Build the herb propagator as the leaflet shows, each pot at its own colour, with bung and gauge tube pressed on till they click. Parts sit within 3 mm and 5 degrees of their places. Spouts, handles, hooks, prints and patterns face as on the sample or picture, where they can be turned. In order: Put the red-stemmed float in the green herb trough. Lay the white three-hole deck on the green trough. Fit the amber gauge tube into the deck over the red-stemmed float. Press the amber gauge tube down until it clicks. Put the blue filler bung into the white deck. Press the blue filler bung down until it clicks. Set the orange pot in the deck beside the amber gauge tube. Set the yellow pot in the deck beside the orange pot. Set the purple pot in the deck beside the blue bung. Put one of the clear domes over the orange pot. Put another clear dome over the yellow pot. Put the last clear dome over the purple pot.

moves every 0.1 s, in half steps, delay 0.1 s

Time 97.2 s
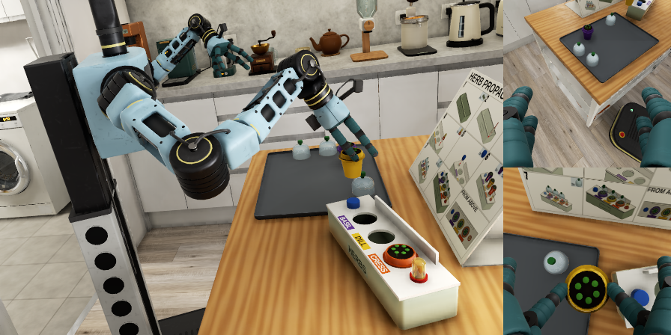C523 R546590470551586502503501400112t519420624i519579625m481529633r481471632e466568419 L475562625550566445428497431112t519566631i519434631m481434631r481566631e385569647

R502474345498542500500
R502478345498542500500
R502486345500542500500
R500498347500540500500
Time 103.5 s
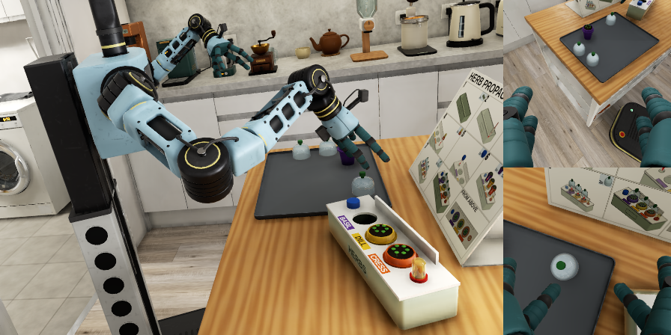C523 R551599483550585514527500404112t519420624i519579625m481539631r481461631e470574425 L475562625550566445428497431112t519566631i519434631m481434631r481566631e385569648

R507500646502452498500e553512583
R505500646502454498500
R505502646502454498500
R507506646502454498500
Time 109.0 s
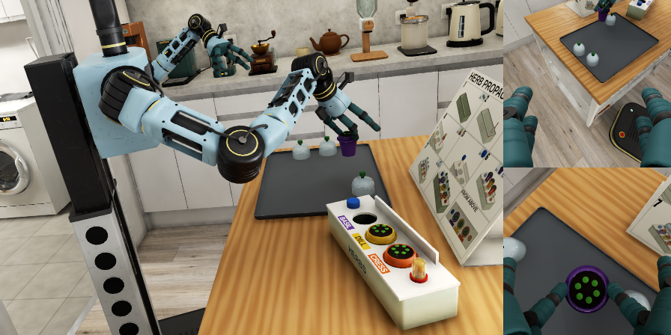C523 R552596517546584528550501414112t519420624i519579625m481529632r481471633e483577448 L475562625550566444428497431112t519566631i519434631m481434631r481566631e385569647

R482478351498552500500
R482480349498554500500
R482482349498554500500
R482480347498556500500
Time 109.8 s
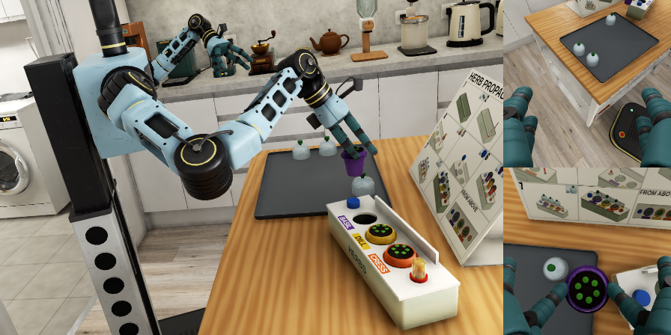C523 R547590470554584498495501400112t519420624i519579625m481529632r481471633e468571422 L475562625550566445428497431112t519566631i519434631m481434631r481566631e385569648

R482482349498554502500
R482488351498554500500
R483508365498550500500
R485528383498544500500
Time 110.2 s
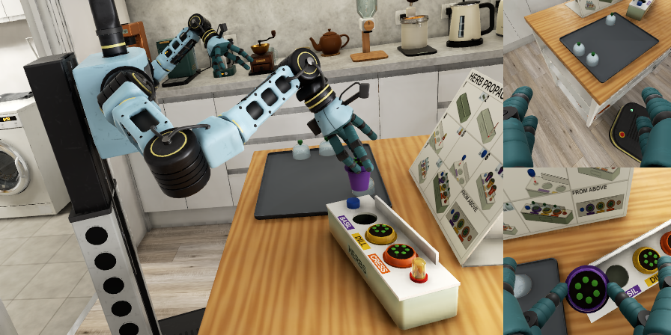C523 R545588450551585485470501404112t519420624i519579625m481529632r481471633e459563412 L475562625550566445428497431112t519566631i519434631m481434631r481566631e385569648

R490542418498530500500
R492544451
R495534476
hold
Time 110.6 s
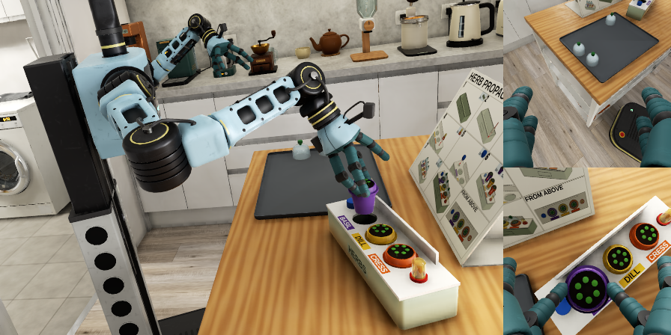C523 R543594434547585475452500412112t519420624i519579625m481529632r481471633e453557408 L475562624550566445428497431112t519566631i519434631m481434631r481566631e385569648

R497506496500502500500
hold
hold
hold
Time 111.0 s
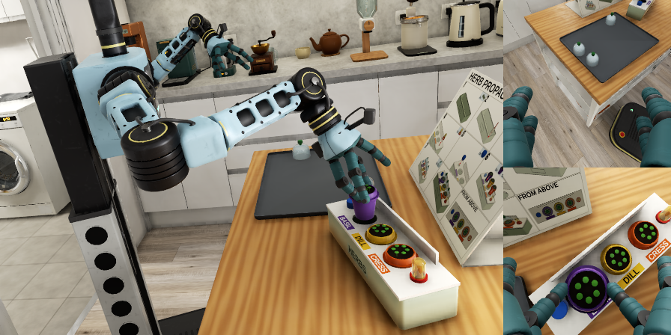C523 R543595433547585474451500413112t519420624i519579625m481529632r481471633e453557407 L475562624550566445428497431112t519566631i519434631m481434631r481566631e385569648

hold
hold
R496500503
hold
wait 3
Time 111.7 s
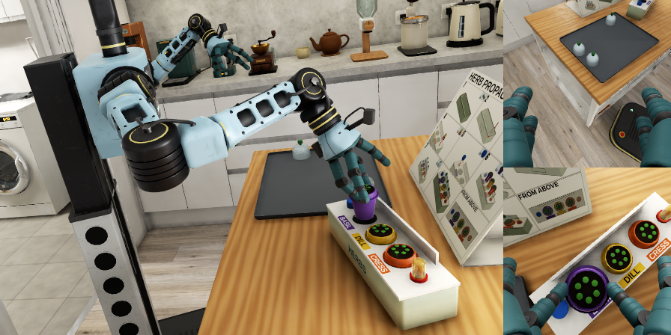C523 R543595433547585474451500413112t519420624i519579625m481529632r481471633e453557408 L475562624550566445428497431112t519566631i519434631m481434631r481566631e385569648

R498508500500498500500
R498520502
R496540503500496500500e496502499
R496554503e496502499
R498556500
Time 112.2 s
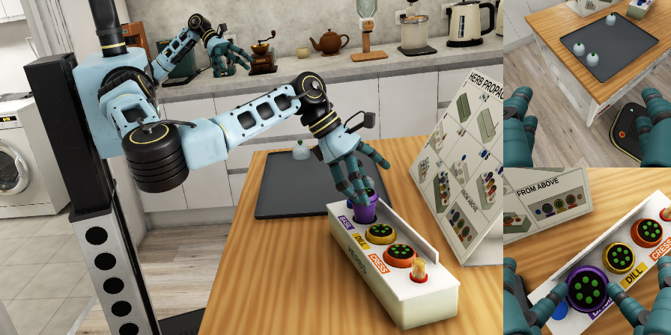C523 R543598434547585475452500412112t519420624i519579625m481529632r481471633e453558408 L475562625550566445428497431112t519566631i519434631m481434631r481566631e385569648

R498548498
R498536500
R498528500
R496518501
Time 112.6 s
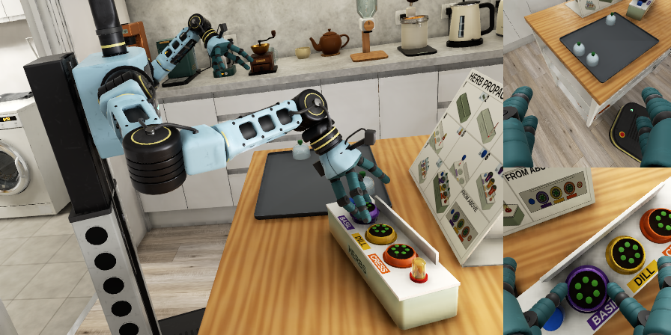C523 R543606434547585475453500412112t519420624i519579625m481529632r481471633e452558408 L475562624550566445428497431112t519566631i519434631m481434631r481566631e385569647

hold
R498502498
hold
hold
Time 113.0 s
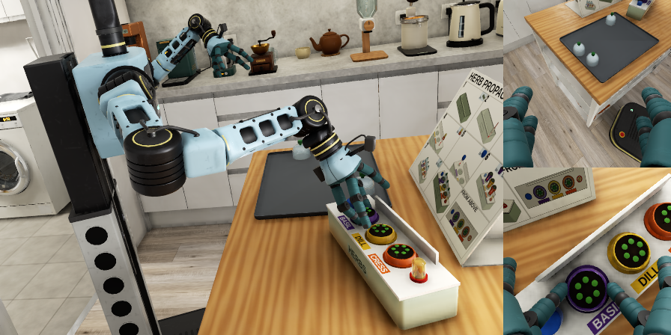C523 R543609434547585475453500412112t519420624i519579625m481529632r481471633e452559408 L475562624550566445428497431112t519566631i519434631m481434631r481566631e385569647

hold
Rm500514500r500486500
Rm500522498r500478498
Rm500523498r500477498
Rm500512498r500487498
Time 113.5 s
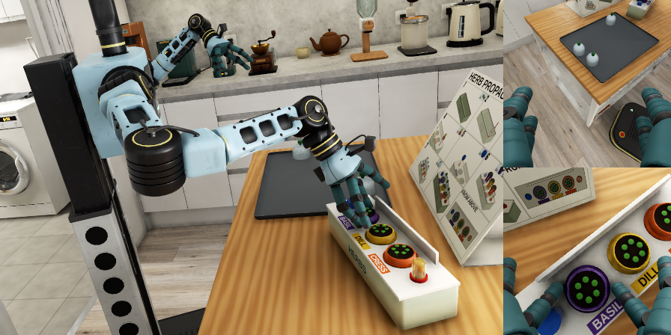C523 R543609434547585475453500412112t519420624i519579625m481541632r481459632e452559408 L475562625550566445428497431112t519566631i519434631m481434631r481566631e385569648

Rm500497500r500503500
Rm500491500r500509500
Rm500491500r500510500
Rm500494500
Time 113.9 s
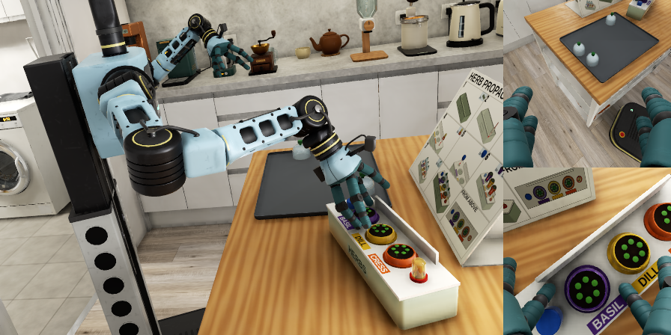C523 R543609434547585475453500412112t519420624i519579625m481543631r481456632e452559408 L475562625550566445428497431112t519566631i519434631m481434631r481566631e385569648

hold
Rm500498500
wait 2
R497484505
R497468515500496500500
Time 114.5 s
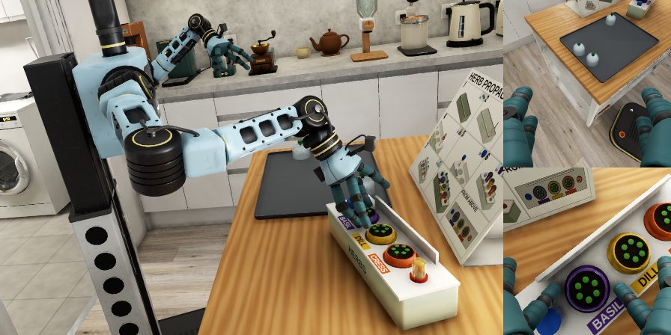C523 R543609434547585475453500412112t519420624i519579625m481539631r481461631e452559408 L475562625550566445428497431112t519566631i519434631m481434631r481566631e385569648

R497454545500486500500
R498450580500476500500
R498456613500468500500
R498468635500464500500
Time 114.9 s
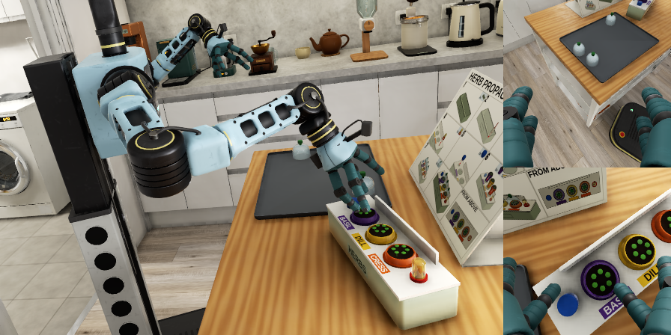C523 R543602441549585479460500408112t519420624i519579625m481539631r481461631e453560409 L475562624550566445428497431112t519566631i519434631m481434631r481566631e385569648

R498482645500462498500
R500492651502460498500
R498498653502460498500e558552568
R498502653502458500500e557546572
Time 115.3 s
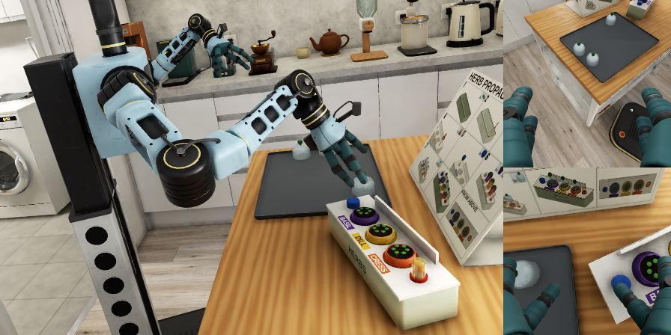C523 R544599464552584489479500402112t519420624i519579625m481539631r481461631e461570416 L475562625550566445428497431112t519566631i519434631m481434631r481566631e385569648

R498506653500458500500e558540576
R498508653500458500500e555536581
R498508653502458498500e552530586
R498506653502460498500e548526588
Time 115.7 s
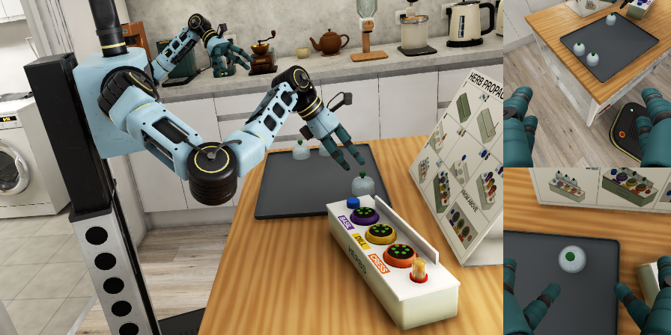C523 R544601488553585500501499400112t519420624i519579625m481539631r481461631e470577428 L475562625550566445428497430112t519566631i519434631m481434631r481566631e385569648

R498506653502460498500e545520591
R498508653502458500500e543514593
R498508653502458500500
R498508651502458500500
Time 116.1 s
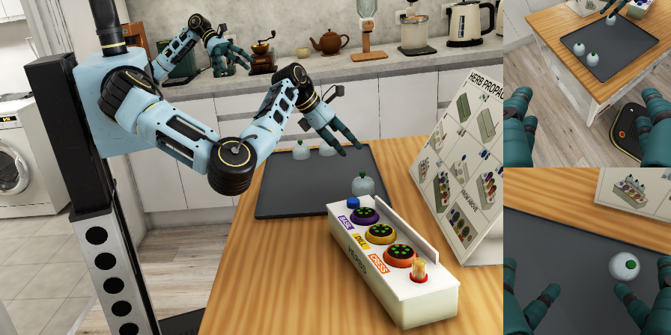C523 R544602513552584512523499403112t519420624i519579625m481539631r481461631e478580442 L475562625551566445428497431112t519566631i519434631m481434631r481566631e385569648

R498508651502460500500
R498510651502460500500
R500510651502460500500e525488603
R500512651502460498500e519482604
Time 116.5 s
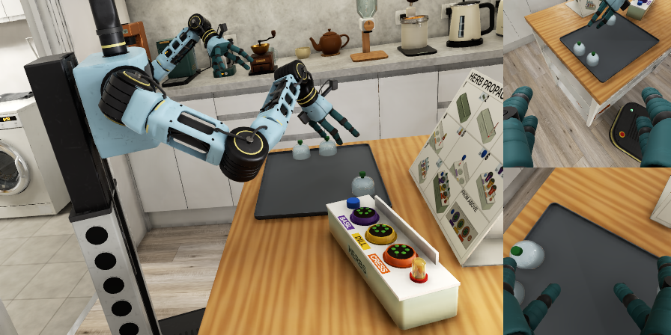C523 R544603537548585523543500410112t519420624i519579625m481539631r481461631e483581458 L475562625551566445428497430112t519566631i519434631m481434631r481566631e385569648

R500514645504462497500
R498518635504466499500
R499520606502476500500
R499520576502486500500
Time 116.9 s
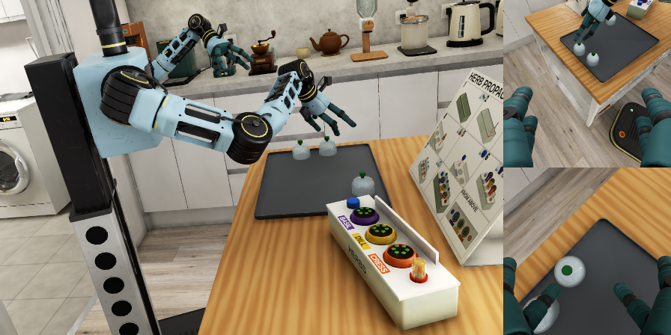C523 R544606560543584532560500420112t519420624i519579625m481539631r481461631e486578474 L475562625551566445428497431112t519566631i519434631m481434631r481566631e385569647

R498514543
R500508518
hold
hold
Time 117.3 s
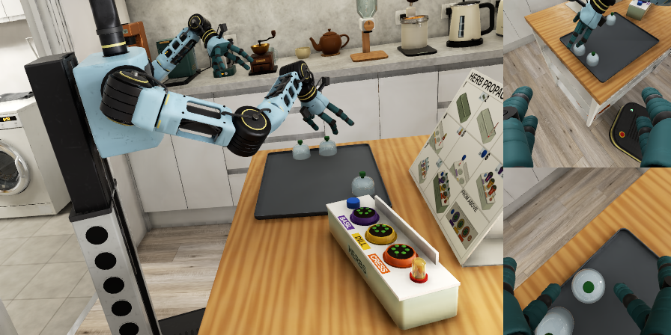C523 R544608568542584534564500423112t519420624i519579625m481539631r481461631e485577483 L475562625551566445428497431112t519566631i519434631m481434631r481566631e385569647

hold
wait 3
R499500494
hold
hold
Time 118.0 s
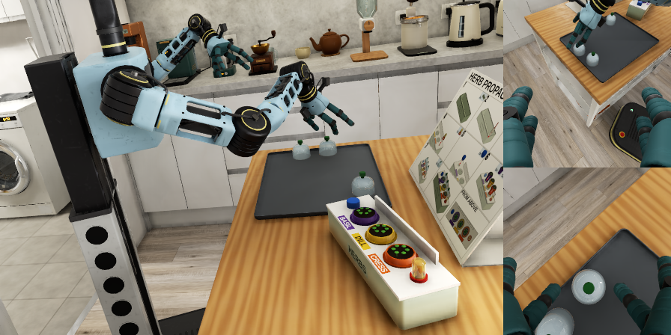C523 R544608568542584534564500423112t519420624i519579625m481539631r481461631e485577483 L475562625551566445428497431112t519566631i519434631m481434631r481566631e385569647

R499498496
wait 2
R500512498
R500524498
R500534498
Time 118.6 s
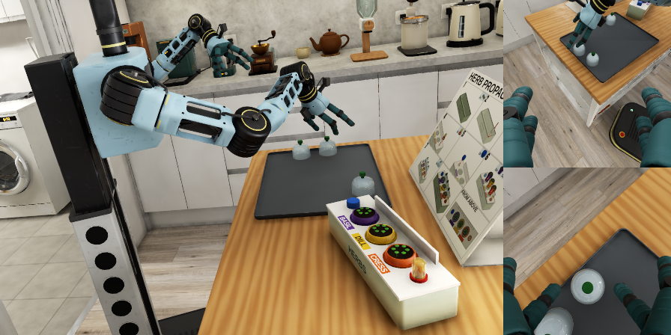C523 R545609568542584534564500423112t519420624i519579625m481539631r481461631e485577483 L475562625551566445428497431112t519566631i519434631m481434631r481566631e385569647

R500532498
R498524498
hold
R497504496
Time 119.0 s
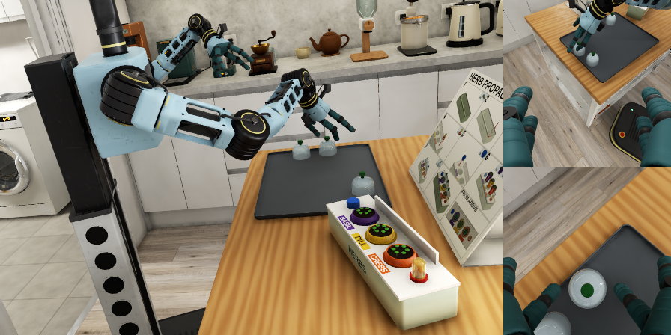C523 R545613568542584534564500423112t519420624i519579625m481539631r481461631e484579483 L475562625550566445428497431112t519566631i519434631m481434631r481566631e385569647

hold
hold
Rm500484500r500517500
Rm500482501r500518501
Rm500479498r500521498
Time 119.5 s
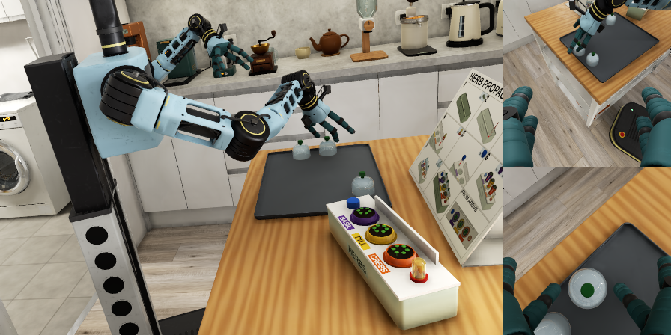C523 R545614568542584534564500423112t519420624i519579625m481537631r481463631e484579483 L475562625550566445428497431112t519566631i519434631m481434631r481566631e385569647

Rm500480496r500521496
Rm500480495r500520495
Rm500482495r500518495
Rm500483495r500518494
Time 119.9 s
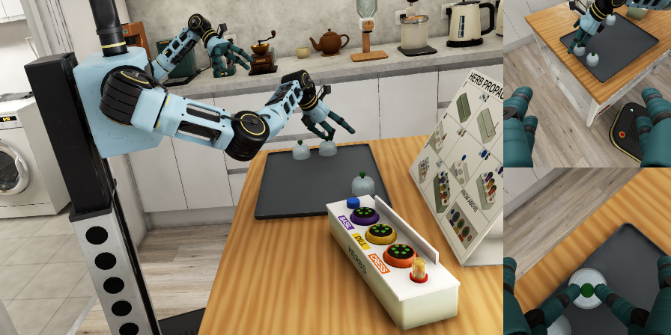C523 R545614568542584534564500423112t519420624i519579625m481514629r481486629e484579483 L475562625550566445428497431112t519566631i519434631m481434631r481566631e385569647

Rm500482493r500519493
Rm500482493
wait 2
R499486494m500481492
R499470486500502500500
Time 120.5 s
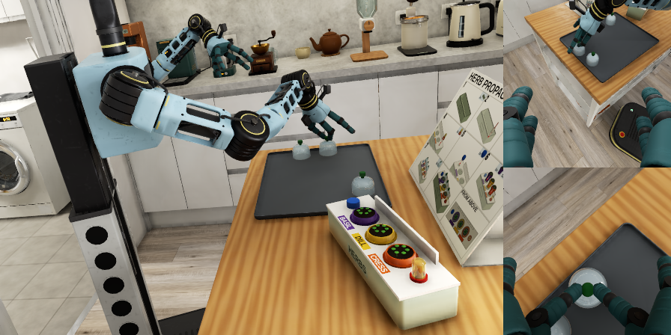C523 R545614568542584534564500423112t519420624i519579625m481513631r481488631e484579483 L475562625551566445428497431112t519566631i519434631m481434631r481566631e385569647

R500450459500510500500e512488469
R500438429500518500500
R502438398500526500500
R502444375500532500500
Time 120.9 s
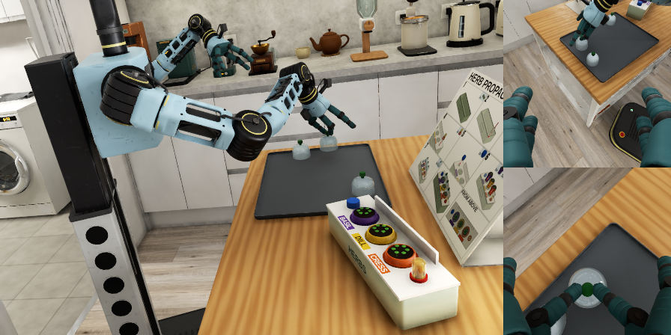C523 R545607561544584532559500419112t519420624i519579625m481513631r481487631e485578479 L475562625550566444428497431112t519566631i519434631m481434631r481566631e385569647

R503456361500536500500
R502464355500538500500e493504405
R503470353500538500500e489502404
R503476351498538500500e485498405
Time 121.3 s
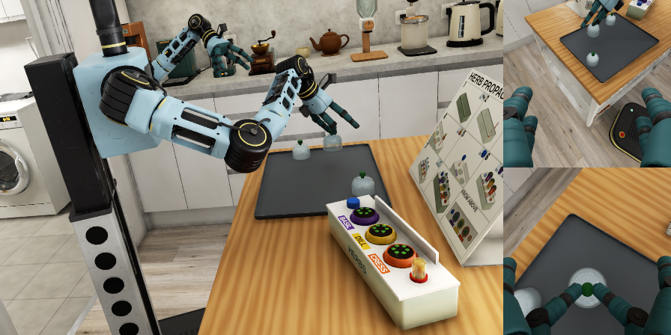C523 R546600541549584524544500410112t519420624i519579625m481513631r481487631e485579465 L475562625550566444428497431112t519566631i519434631m481434631r481566631e385569647

R502478349498538502500e480498408
R502480349498538502500e474494409
R502480349500538500500e470492412
R502482349498538500500e469488414
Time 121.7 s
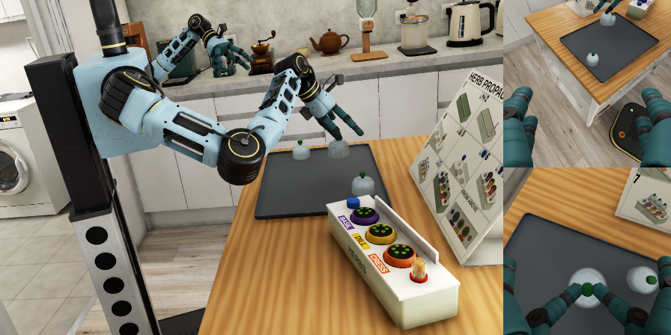C523 R546597518552584514525501403112t519420624i519579625m481513631r481487631e482579450 L475562625550566444428497431112t519566631i519434631m481434631r481566631e385569648

R502482349498538500500e465484417
R502480349498538500500e464480420
R504480348500540500500e460476422
R502482349500540500500e459474427
